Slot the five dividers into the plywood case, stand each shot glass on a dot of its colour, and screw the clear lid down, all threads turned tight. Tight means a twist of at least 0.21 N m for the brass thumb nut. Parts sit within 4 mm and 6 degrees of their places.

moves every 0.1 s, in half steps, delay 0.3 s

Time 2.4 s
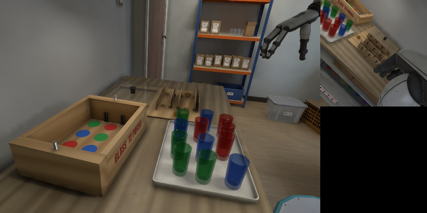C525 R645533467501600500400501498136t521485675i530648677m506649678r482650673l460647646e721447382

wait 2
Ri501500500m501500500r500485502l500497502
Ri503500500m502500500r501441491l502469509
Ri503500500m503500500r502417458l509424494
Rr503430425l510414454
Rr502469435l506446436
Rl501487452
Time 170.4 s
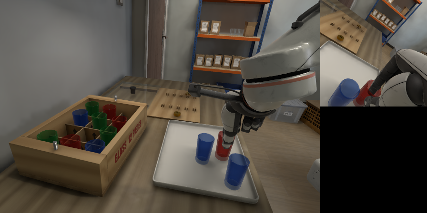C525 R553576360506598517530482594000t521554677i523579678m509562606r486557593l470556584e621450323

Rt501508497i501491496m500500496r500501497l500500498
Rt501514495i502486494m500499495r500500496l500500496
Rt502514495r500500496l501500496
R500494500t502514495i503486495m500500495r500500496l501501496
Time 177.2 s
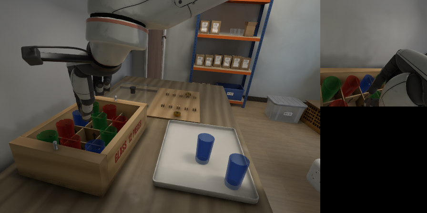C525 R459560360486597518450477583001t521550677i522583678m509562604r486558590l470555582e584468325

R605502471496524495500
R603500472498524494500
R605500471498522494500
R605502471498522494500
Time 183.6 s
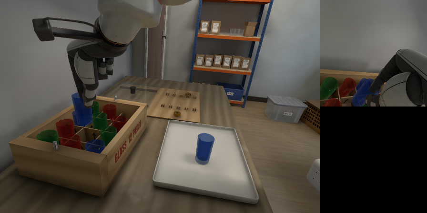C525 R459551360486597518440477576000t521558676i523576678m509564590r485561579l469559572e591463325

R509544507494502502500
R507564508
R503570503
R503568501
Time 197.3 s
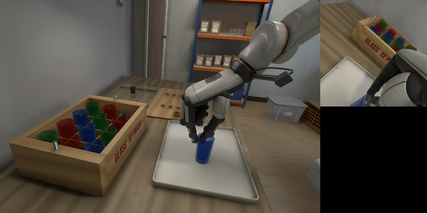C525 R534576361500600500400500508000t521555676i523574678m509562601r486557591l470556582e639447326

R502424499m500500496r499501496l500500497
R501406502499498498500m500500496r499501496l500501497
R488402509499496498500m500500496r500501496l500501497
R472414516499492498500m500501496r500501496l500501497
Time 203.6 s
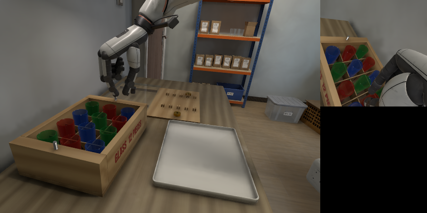C525 R475556390501600501408501461000t521551676i522582678m509562605r486557594l470555585e590471355

R504498499
R503498497
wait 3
Rt500498501i500504501m500500502
Rt500484504i499520504m499501517
Rt500461504i501535504m498514545
Rt501449501i506547501m498555565
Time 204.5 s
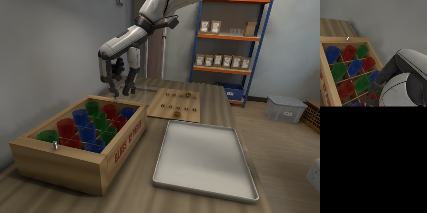C525 R475556390501600501408501460000t521551676i522582678m509562605r486557594l470555585e590470355

Rt501451495i509543496m498584551
Rt500470494i508529495m502569524
Ri506515496m503532502
Rm502510499
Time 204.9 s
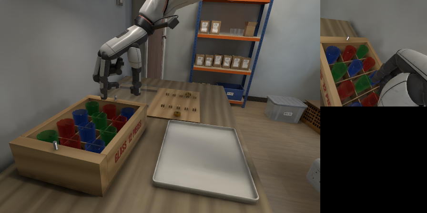C525 R475556390501600501408501460084t521506680i526627682m506595667r486557594l470555585e590470355

Rm501504500
hold
hold
hold
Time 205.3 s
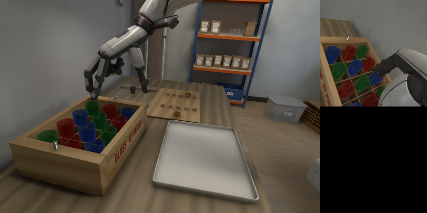C525 R475556390501600501408501460136t521485675i533647677m509646678r486557594l470555585e590470355

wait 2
R501498513500506500500t500511502i500494501m500494500
R497500531500512500500t500517502i500489501m500489500
R495502552500522500500t500515501i500489500m500489500
R492504566500530500500t500510500m500488500
R492504576501532502500t500510500i500493499m500488500
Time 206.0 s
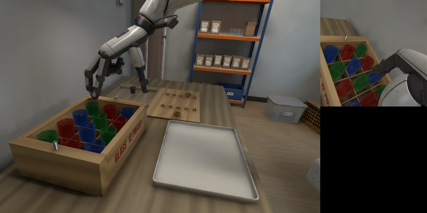C525 R475556391501600501407501462136t521487676i533646678m509648678r486557594l470555585e590471355

R491504581501534502500t500512500i500489500m500488500
R491504581501536502500t500511500i500488500m500488500
R491502581501536502500t500509500i500489500m500488500
R490504579503534501500t500508500i500489500m500488500
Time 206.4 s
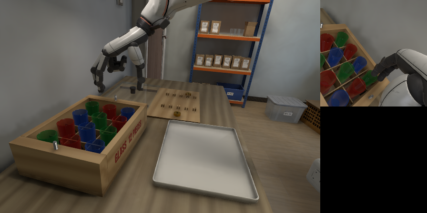C525 R473557405501600500402501481106t521505677i533633678m509632678r486557594l470555585e589474360

R489504582503534501500t500508500i500488500m500488500
R489504580503536501500t500508500i500488500m500488500
R490502579503536501500t500509500i500488500m500488500
R490502573503532501500t500509500i500488500m500494500
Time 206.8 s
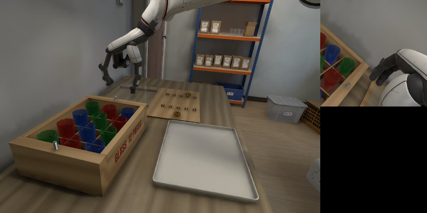C525 R470559425501600499401501511074t521519677i533616678m509614678r486557594l470555585e586479365

R493502563503528503500t500509500i500495500m500494500
R494502545503520503500t500503500i500496500
R498498527503512501500m500499500
R500498511t500504499i500496499m500498499r500501499l500500499
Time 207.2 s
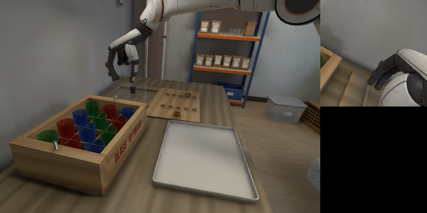C525 R468560440501600498406501533052t521529677i533602678m509602678r486557594l470555585e582489371

Rt500502500i500499500m500499500r500501500l501500500
hold
Rr500500501
hold
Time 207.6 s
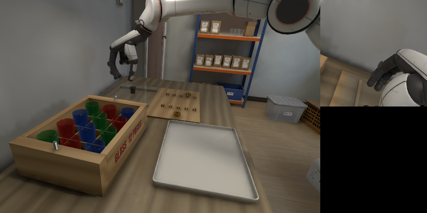C525 R467561447500600499410500543042t521534677i533597678m509599678r486557593l470555584e581494373

hold
B499496500
R501496497 B495484500
B490469501
B486457501
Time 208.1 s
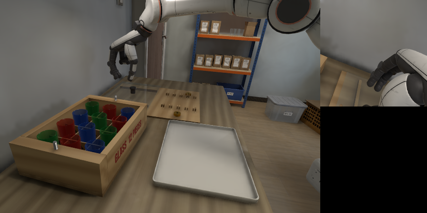C525 R467560447500600500410500543042t521534677i533598678m509598678r486557594l470555585e581493373

B485452500
B486455500
B489465501
B494479501
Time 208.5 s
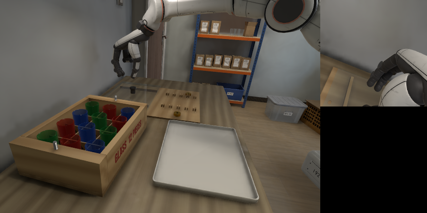C525 R469560455500600500410500543042t521534677i533598678m509598678r486557594l470555585e584493385

hold
hold
hold
hold
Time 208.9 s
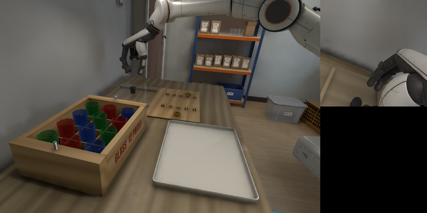C525 R475561475500600499410500543042t521534677i533598678m509598678r486557594l470555585e588494401

hold
hold
hold
R502522499
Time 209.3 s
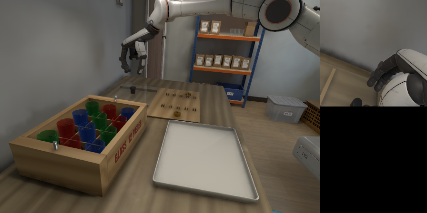C525 R474560474500600500410500543042t521534677i533598678m509598678r486557594l470555585e588494400

R504548500
R504560500
R503546501
R502524499
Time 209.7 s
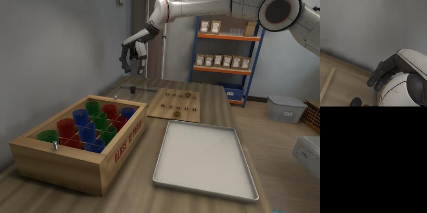C525 R474562474500600500410500543042t521534677i533598678m509598678r486557594l470555585e588494401

R504506499
hold
hold
hold
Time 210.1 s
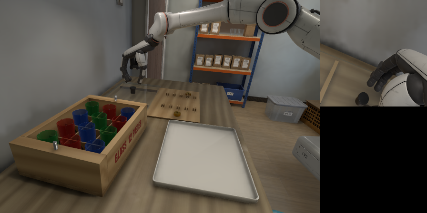C525 R475573475500600499409500543042t521534677i533598678m509598678r486557594l470555585e587495401

hold
hold
R501496497
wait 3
R499514498
R497530497502502499500
R499544496
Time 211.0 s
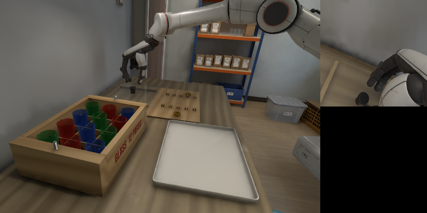C525 R475573475500600500410500543042t521534677i533598678m509598678r486557594l470555585e588495401

R499542498
R502536499
R501528497
R501516497
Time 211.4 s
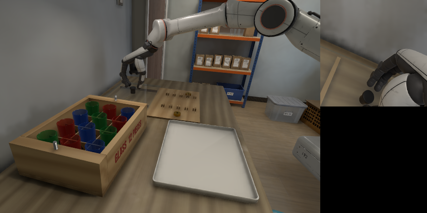C525 R474580474501600500410500543042t521534677i533598678m509598678r486557594l470555585e586497401

hold
hold
Rt500504500i500497500m500497500
Rt500507500i500495500m500495500
